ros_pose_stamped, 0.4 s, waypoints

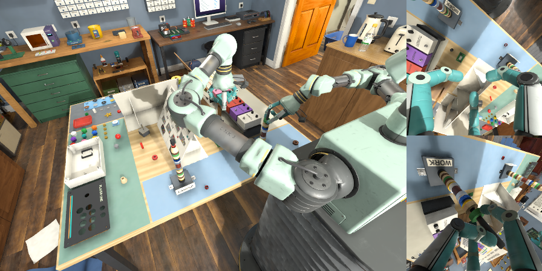R 452 -61 246, 27 60 -75, 31 68 66, 35, tips 0 28 102, 19 10 147, -24 10 149. L 526 160 370, 0 0 -100, -91 42 0, 44, tips 0 31 132, 26 -15 132, -26 -15 132. Base. Camera -75 504 857, 66 -27 -70, -42 -91 -5
right_pose: {position: {x: 0.4523, y: -0.0609, z: 0.2461}, orientation: {x: 0.200, y: 0.914, z: 0.345, w: 0.074}}
right_gripper: {position: 0.0345}
right_thumb: {thumb_x: 0.0000, thumb_y: 0.0284, thumb_z: 0.1025}
right_index: {index_x: 0.0188, index_y: 0.0104, index_z: 0.1473}
right_middle: {middle_x: -0.0241, middle_y: 0.0098, middle_z: 0.1486}
left_pose: {position: {x: 0.5258, y: 0.1603, z: 0.3700}, orientation: {x: 0.539, y: -0.842, z: 0.000, w: 0.001}}
left_gripper: {position: 0.0444}
left_thumb: {thumb_x: 0.0000, thumb_y: 0.0309, thumb_z: 0.1321}
left_index: {index_x: 0.0261, index_y: -0.0150, index_z: 0.1323}
left_middle: {middle_x: -0.0256, middle_y: -0.0152, middle_z: 0.1321}
base: {forward: 0.0000, left: 0.0000, turn_left: 0.000}

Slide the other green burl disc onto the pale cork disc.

right_pose: {position: {x: 0.4523, y: -0.0609, z: 0.2361}, orientation: {x: 0.205, y: 0.912, z: 0.346, w: 0.079}}
right_gripper: {position: 0.0206}
right_thumb: {thumb_x: 0.0000, thumb_y: 0.0283, thumb_z: 0.1025}
right_index: {index_x: 0.0105, index_y: 0.0093, index_z: 0.1443}
right_middle: {middle_x: -0.0173, middle_y: 0.0099, middle_z: 0.1469}
left_pose: {position: {x: 0.5250, y: 0.1603, z: 0.3701}, orientation: {x: 0.543, y: -0.840, z: -0.001, w: 0.003}}
left_thumb: {thumb_x: 0.0000, thumb_y: 0.0310, thumb_z: 0.1321}
left_index: {index_x: 0.0262, index_y: -0.0149, index_z: 0.1322}
left_middle: {middle_x: -0.0257, middle_y: -0.0153, middle_z: 0.1320}
base: {forward: 0.0003, left: -0.0002, turn_left: 0.000}
